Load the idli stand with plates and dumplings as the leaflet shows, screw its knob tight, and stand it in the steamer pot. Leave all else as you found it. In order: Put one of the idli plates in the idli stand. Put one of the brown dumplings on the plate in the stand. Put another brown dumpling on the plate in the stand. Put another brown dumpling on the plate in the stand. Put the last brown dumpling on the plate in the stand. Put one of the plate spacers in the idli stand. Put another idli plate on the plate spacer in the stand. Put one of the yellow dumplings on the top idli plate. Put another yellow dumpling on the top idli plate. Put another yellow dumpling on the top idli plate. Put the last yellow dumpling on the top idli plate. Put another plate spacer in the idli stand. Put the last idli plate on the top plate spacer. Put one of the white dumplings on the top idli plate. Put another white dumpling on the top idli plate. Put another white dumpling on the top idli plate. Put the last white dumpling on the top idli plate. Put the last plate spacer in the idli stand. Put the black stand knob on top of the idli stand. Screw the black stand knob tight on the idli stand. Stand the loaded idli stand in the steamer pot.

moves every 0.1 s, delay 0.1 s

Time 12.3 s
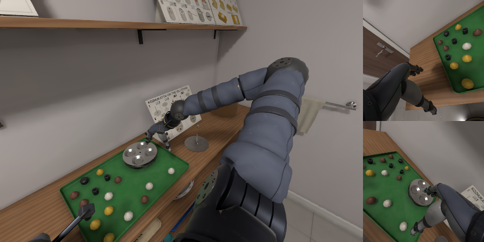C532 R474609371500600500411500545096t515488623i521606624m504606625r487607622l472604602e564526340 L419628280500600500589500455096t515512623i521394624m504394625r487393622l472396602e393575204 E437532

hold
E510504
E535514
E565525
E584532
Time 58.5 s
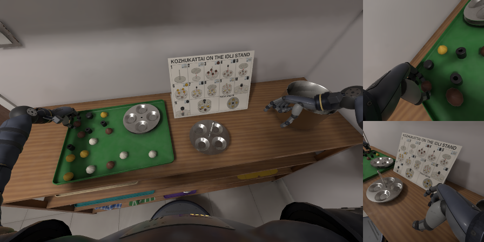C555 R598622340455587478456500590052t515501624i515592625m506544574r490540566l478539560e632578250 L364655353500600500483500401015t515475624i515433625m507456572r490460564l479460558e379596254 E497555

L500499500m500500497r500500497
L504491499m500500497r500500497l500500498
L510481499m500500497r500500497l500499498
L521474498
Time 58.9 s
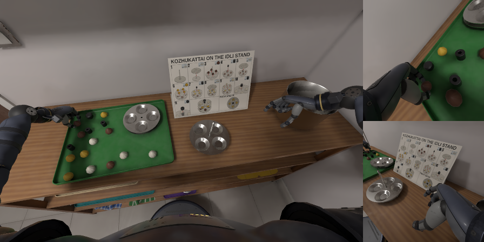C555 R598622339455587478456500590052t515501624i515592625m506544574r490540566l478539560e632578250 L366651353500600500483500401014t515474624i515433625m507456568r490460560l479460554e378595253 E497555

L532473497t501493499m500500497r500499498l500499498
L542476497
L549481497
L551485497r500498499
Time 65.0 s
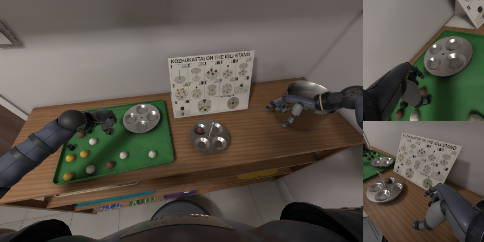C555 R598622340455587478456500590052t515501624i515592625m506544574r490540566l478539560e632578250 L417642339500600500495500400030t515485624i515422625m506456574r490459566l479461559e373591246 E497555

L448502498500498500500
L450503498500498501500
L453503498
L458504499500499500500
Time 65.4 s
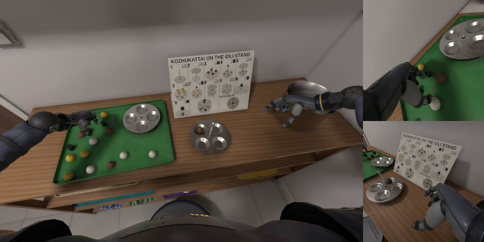C555 R598622340455587478456500590052t515501624i515592625m506544574r490540566l478539560e632578250 L392643338500600500498500400030t515485624i515422625m506456574r490459566l479461559e366578238 E497555

L464505499
L472505499500499500500
L480504499
L490502500
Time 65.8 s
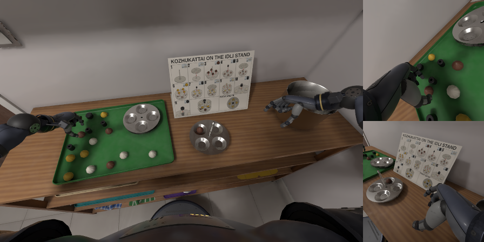C555 R598622340455587478456500590052t515501624i515592625m506544574r490540566l478539560e632578250 L378645337500600500499500400030t515485624i515422625m506456574r490459566l479461559e365575237 E497555

L497501500
L500500500
hold
L500501500t500496500i500504500
L500507500t500495500i500505500
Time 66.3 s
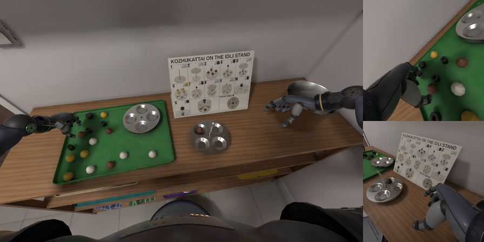C555 R598622340455587478456500590052t515501624i515592625m506544574r490540566l478539560e632578250 L376645337500600500500500400030t515484624i515422625m506456574r490459566l479461559e364574237 E497555

L500514500500499500500
L500518500t500496500i500504500
L501518500i500504500
L500514499t500497500i500504500
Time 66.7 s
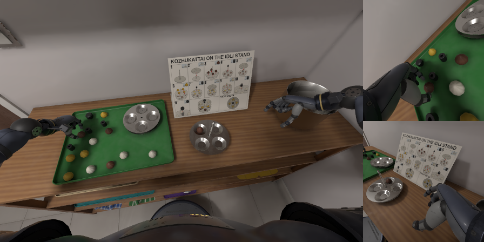C555 R598622340455587478456500590052t515501624i515592625m506544574r490540566l478539560e632578250 L376652337500600500501500400021t515479624i515428625m506456574r490459566l479461559e366579238 E497555

L500508499t500497500i500504500
L500503500t500497500i500504500
L500501500t500497500i500504500
Lt499500500i500501500
Lt500496499i500504499m500500498r500500498l500499499
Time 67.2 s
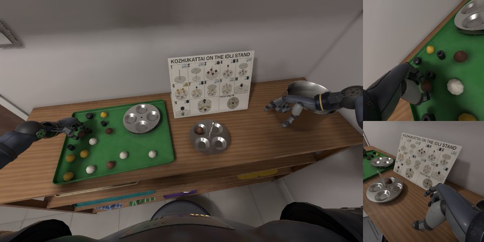C555 R598622340455587478456500590052t515501624i515592625m506544574r490540566l478539560e632578250 L376655337500600500500500400017t515476624i516431625m506456574r490459566l479461559e367580238 E497555

Lt500494499i500506499m500500497r500500497l501500497
Lt501493499i501507499m500500497l501499497
Lm500500497r500500497
Lm500500497r500500497l500500498e502506498
Lt500494499m500500497l500500498e506515495
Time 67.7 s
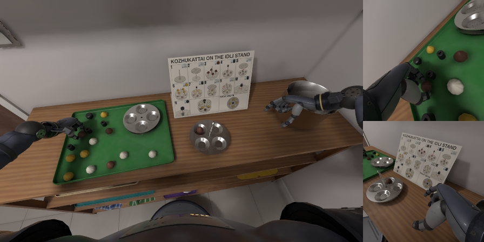C555 R598622340455587478456500590052t515501624i515592625m506544574r490540566l478539560e632578250 L375654337500600500500500400015t515475624i516433625m506456569r490459562l479460556e367581238 E497555

Lt500493499i500507498m500500497r500500497l500500498e509521494
Le511523494
Lt501493499m500500497r499499498l500499498e513525495
Le515526495
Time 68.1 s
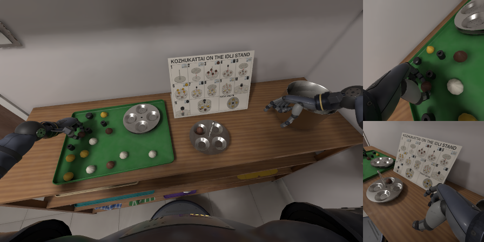C555 R598622340455587478456500590052t515501624i515592625m506544574r490540566l478539560e632578250 L376655337500600500500500400014t515474624i515434625m506456566r490459559l479460553e372591235 E497555

Le517527497
Lm500499499r500499499l500499499e519526498
Le514518499
hold
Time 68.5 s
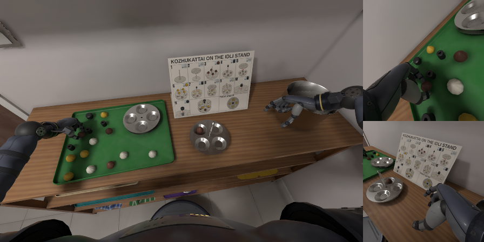C555 R598622340455587478456500590052t515501624i515592625m506544574r490540566l478539560e632579250 L376655337500600500500500400014t515474624i515434625m506456564r490458558l478459552e377600234 E497555

hold
hold
L503490498
L506479494
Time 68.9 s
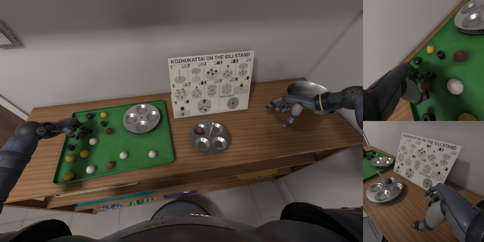C555 R598622340455587478456500590052t515501624i515592625m506544574r490540566l478539560e632578250 L376653337500600500500500400014t515474624i515434625m506455564r490458557l478459552e378601233 E497555

L513471488
L521467483500499500500
L530467482
L538471482500499500500
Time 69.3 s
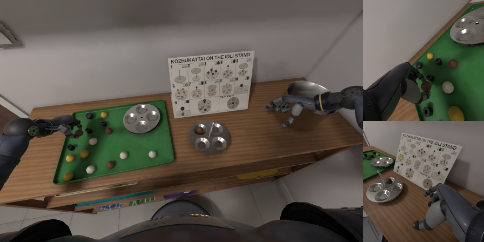C555 R598622340455587478456500590052t515501624i515592625m506544574r490540566l478539560e632578251 L385640331500600501501501400014t515474624i515434625m506455564r490458557l478459552e375596227 E497555

L544477485499498500500
L548482488499498499500
L550487490500498499500
L551490492
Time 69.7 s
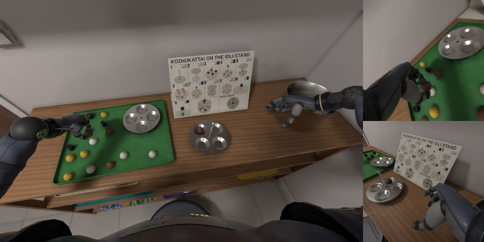C555 R598622340455587478456500590052t515501624i515592625m506544574r490540566l478539560e632578250 L403632325500600500504500400014t515474624i515434625m506455564r490458557l478459552e376598226 E497555

L552493493499499500500
L553496495499498500500
L553498496500498500500
L553500497500498500500
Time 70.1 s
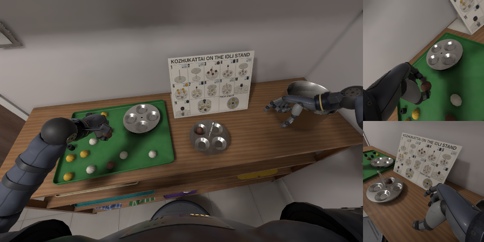C555 R598622340455587478456500590052t515501624i515592625m506544574r490540566l478539560e632578250 L426629322500600500507500400014t515473624i515434625m506455564r490458557l478459552e383606234 E497555

L553502498
L553503498500499499500
L553505499500498499500
L553506499
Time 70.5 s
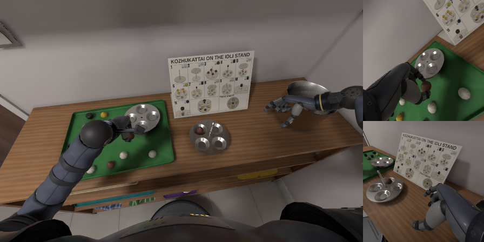C555 R598622340455587478456500590052t515501624i515592625m506544574r490540566l478539560e632578250 L453630321500600500510500401014t515473624i515434625m506455564r490458557l478459552e403620248 E497555

L552507500499498500500
L552507500
L552508501500499500500
L552509501501498500500
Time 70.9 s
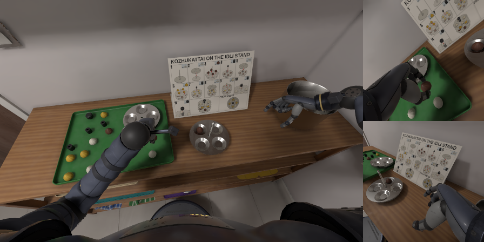C555 R598622340455587478456500590052t515501624i515592625m506544574r490540566l478539560e632578250 L473633321500600500512500401014t515473624i515434625m506455564r490458557l478459552e417625254 E497555

L552510501
L552511501500499499500
L551511501500498499500e540500510
L551512501500498500500e537497512
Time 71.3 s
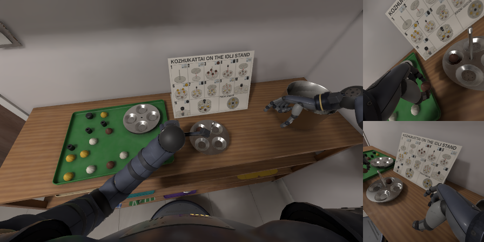C555 R598622340455587478456500590052t515501624i515592625m506544574r490540566l478539560e632578250 L496638322500600500515500401014t515473624i515434625m506455564r490458557l478459552e437627259 E497555

L549512501500499500500e529492518
L545511501e520487526
L536512500500499499500e514486526
L527514499e510488521
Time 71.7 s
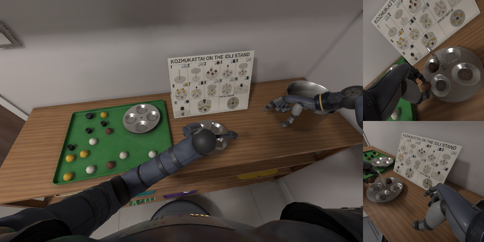C555 R598622340455587478456500590052t515501624i515592625m506544574r490540566l478539560e632578250 L519644322500600500517500401014t515473624i515434625m506455564r490458557l478459552e451622270 E497555

L517515499e504491515
L508514500e499494511
L502508500e497497506
Lt500493498i501506499
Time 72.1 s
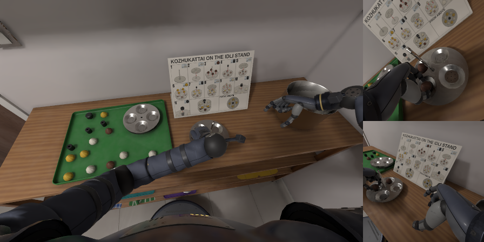C555 R598622340455587478456500590052t515501624i515592625m506544574r490540566l478539560e632578250 L524649322500600500518500402014t515473624i515434625m506455564r490458557l478459552e452619275 E497555

L499500499500500500500
hold
Lt500496499i501505499
L500499500t500499500i500502500e499497503
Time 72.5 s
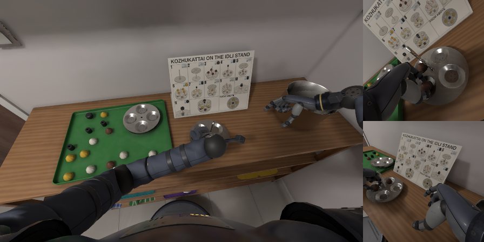C555 R598622340455587478456500590052t515501624i515592625m506544574r490540566l478539560e632578250 L524649322500600500518500402013t515473624i516434625m506455564r490458557l478459552e452619275 E497555

L500497500t500501500i500499500e498495507
L500495500t500502500i500498500e498495509
L500492500t500503500i500497500e498494510
L500487500t500504500i500496500e498491513
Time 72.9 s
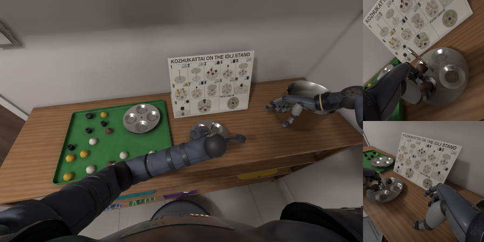C555 R598622340455587478456500590052t515501624i515592625m506544574r490540566l478539560e632578250 L524647322500600500518500402017t515475624i516431625m506455564r490458557l478459552e451617279 E497555

L497484501t501509500i500491500m500501505r500502503l500500502e495488517
L484489503500501501500t500508500m500501507r500503504l500500503e481486519
L470496505500503501500i500494500m500501507r500501506l500501504e466489514
L458499507499505502500t500503500m500500505l501502505e457494506
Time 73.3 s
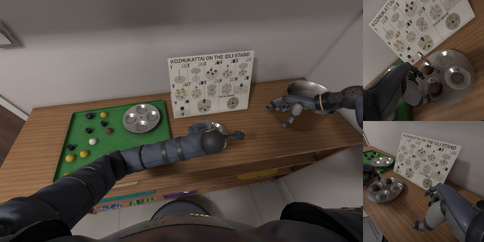C555 R598622340455587478456500590052t515501624i515592625m506544574r490540566l478539560e632578250 L519643323499600501516501401028t515483624i515423625m506457570r490460561l478459554e447613285 E497555

L453499508499506502500m500500503r500499503l501502503e453495500
L452498509499506502500r500500502l501501503e451493498
L452498509500506503500m500500501r500500502e451491495
L452499508500506503500e452489492
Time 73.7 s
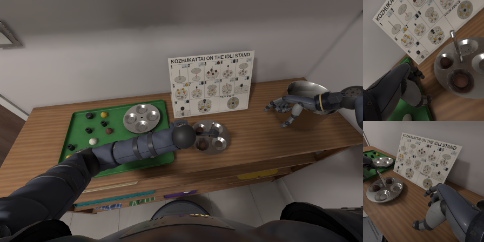C555 R598622340455587478456500590052t515501624i515592625m506544574r490540566l478539560e632578250 L499642327496600500508500400031t515485624i515421625m506457574r490460565l479461559e427610286 E497555

L451499508499506503500e453488488
L451499508500507503500e455489484
L451499508500507503500
L452499508500507503500
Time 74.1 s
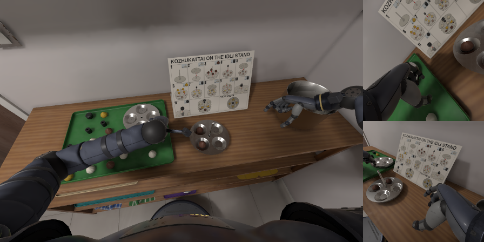C555 R598622340455587478456500590052t515501624i515592625m506544574r490540566l478539560e632578250 L474642331491600500496500400031t515485624i515421625m506457574r490460566l479461559e401603279 E497555

L452499509500507503500
L452500508500508503500
L451500508501507503500e463473478
L451500508501507502500
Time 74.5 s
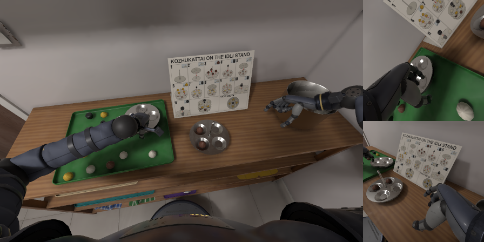C555 R598622340455587478456500590052t515501624i515592625m506544574r490540566l478539560e632578250 L455642334487599502486500401031t515485624i515421625m506457574r490460566l479461559e388596272 E497555

L451501508500507502500
L452502508500506503500
L452501509501506503500
L454502508501506502500
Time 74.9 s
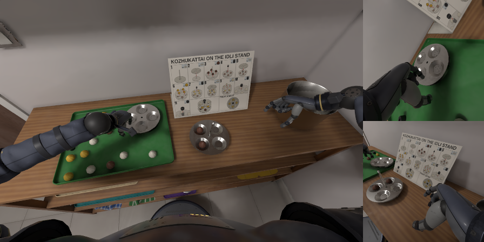C555 R598622340455587478456500590052t515501624i515592625m506544574r490540566l478539560e632579250 L431642338483598504475500403031t515485624i515421625m506457574r490460566l479461559e373582259 E497555

L457503507501505502500
L462504506501504501500
L468505505500504501500
L475505504500503501500
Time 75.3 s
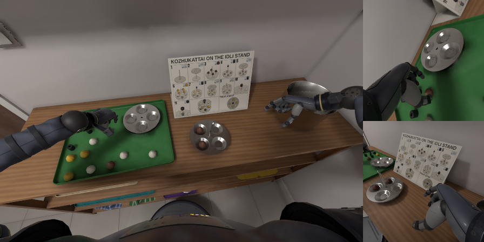C555 R598622340455587478456500590052t515501624i515592625m506544574r490540566l478539560e632579250 L414644341481598506468500405031t515485624i515421625m506457574r490460566l479461559e368576253 E497555

L482504503
L490503502
hold
hold
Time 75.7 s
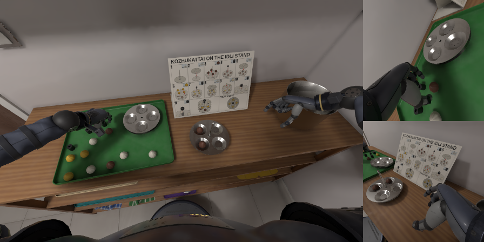C555 R598622340455587478456500590052t515501624i515592625m506544574r490540566l478539560e632579250 L408645342481598507467500406031t515485624i515421625m506457574r490460566l479461559e367574252 E497555

hold
hold
L500508499500501500500t500496501i500504500
L500516499t500495501i500505500
L500518500t500495500i500505500
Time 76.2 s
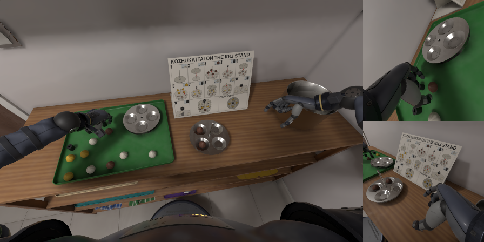C555 R598622340455587478456500590052t515501624i515592625m506544574r490540566l478539560e632578250 L409649342481598507466500406027t515482625i515424626m506457574r490460566l479461559e368576252 E497555

L500517501t500495500i500505500
L501513500t500495500i500505500e502504503
L500508499t500496500i500505500e501501502
L500503500t500495500i500505500e500500501
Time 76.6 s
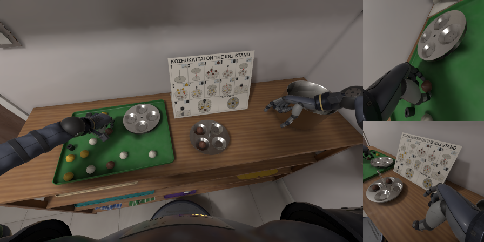C555 R598622340455587478456500590052t515501624i515592625m506544574r490540566l478539560e632578250 L409654342481598507466500406018t515477625i516430626m506457574r490460566l479461559e369578253 E497555

Lt500495500i500505500
Lt500497499i500503499
Lt501493498i501507498m500500498r500500497l500500498
L499501500m500500497
Lt501492498i501508498m500500497r500500497l501500497
L500499500m500500497r500500497
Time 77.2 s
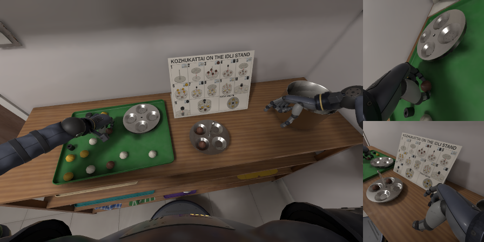C555 R598622340455587478456500590052t515501624i515592625m506544574r490540566l478539560e632578250 L409655342481598507466500406015t515475624i516432625m506457572r490460564l479461558e369578253 E497555

L504491499t500493499m500500497r500500497l501500498
L511482497500501500500m500500497r500500497l500500498
L523479492500503500500
L535481487500504500500m500500497r500499498l500499498
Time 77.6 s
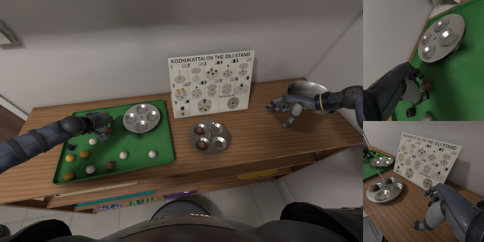C555 R598622339455587478456500590052t515501624i515592625m506544574r490540566l478539560e632578250 L411651341481598507465500406014t515474624i516433625m506456568r490460561l479461555e368577253 E497555

L542485484500505501500
L546488481500506500500
L548491480500507500500m500499499r500499499l500499499
L548493479500508500500
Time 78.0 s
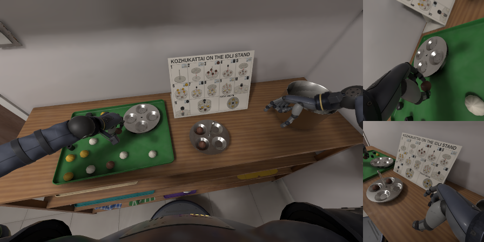C555 R598622340455587478456500590052t515501624i515592625m506544574r490540566l478539560e632578250 L428644335481598509458500409014t515474624i516433625m506456566r490459559l479460553e369579255 E497555

L548495479500508500500
L548496480499508500500i500506499r499499499e515516518
L549496480499508500500e519517521
L549497481500508500500i500505499
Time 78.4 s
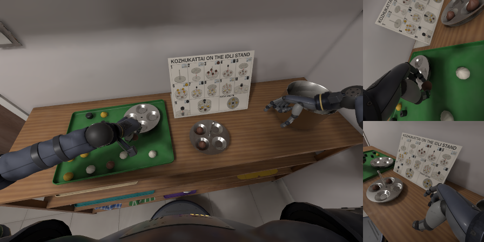C555 R598622340455587478456500590052t515501624i515592625m506544574r490540566l478539560e632578250 L450641326482598511448500415012t515473624i516435625m506456565r490458558l479459552e375586261 E497555

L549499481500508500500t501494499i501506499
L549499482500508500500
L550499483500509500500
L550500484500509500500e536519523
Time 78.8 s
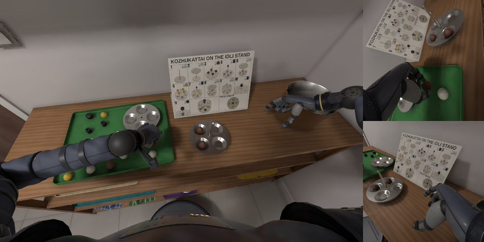C555 R598622340455587478456500590052t515501624i515592625m506544574r490540566l478539560e632578250 L475640317484598514436500423012t515472624i516435625m506456565r490458558l478459552e391599272 E497555

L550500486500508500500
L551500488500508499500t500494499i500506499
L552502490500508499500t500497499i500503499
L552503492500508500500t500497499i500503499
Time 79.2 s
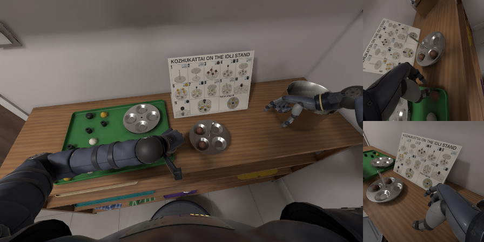C555 R598622340455587478456500590052t515501624i515592625m506544574r490540566l478539560e632578250 L497641311486598516427500432003t516466623i516440624m506456565r490458558l478459552e409606281 E497555

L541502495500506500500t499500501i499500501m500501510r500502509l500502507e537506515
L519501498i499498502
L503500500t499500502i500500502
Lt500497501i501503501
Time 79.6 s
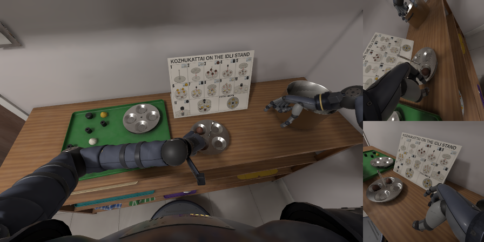C555 R598622339455587478456500590052t515501624i515592625m506544574r490540566l478539560e632578250 L511641309486598517422500437003t515466624i516440625m507457574r490460566l478461559e418608285 E497555

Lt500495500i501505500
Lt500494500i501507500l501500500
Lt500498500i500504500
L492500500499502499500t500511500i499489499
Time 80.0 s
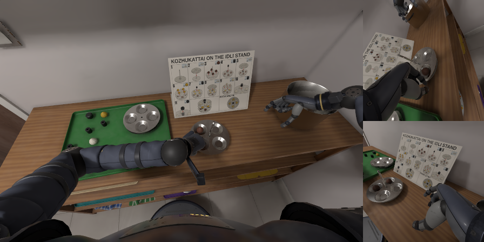C555 R598622340455587478456500590052t515501624i515592625m506544574r490540566l478539560e632578250 L511641309487598517422500437000t515461625i517445626m506457575r490460566l479461559e419608285 E497555

L479500499498505498500t500520500i499480499
L467500499496508497500t500522500i499477499
L460499498494511496500
L458500498493512496500
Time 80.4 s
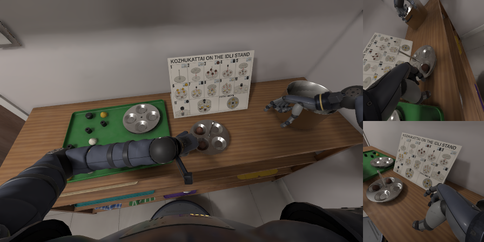C555 R598622340455587478456500590052t515501624i515592625m506544574r490540566l478539560e632578250 L503641309490599514418500443021t515478625i516428626m506457575r490460566l479461559e408605282 E497555

L459502499493512497500
L463504500493511497500
L468506499494509497500
L476508499496507498500
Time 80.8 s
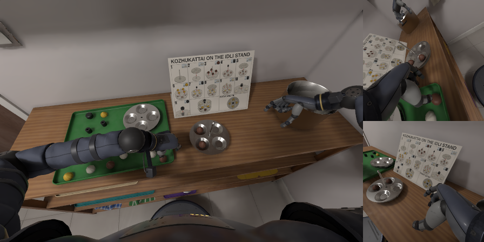C555 R598622340455587478456500590052t515501624i515592625m506544574r490540566l478539560e632578250 L486642308497600505409500458031t515485625i515421626m506457575r490460566l479461559e387593275 E497555

L483510500497505499500
L490507500
L496503500
L499501500499500500500
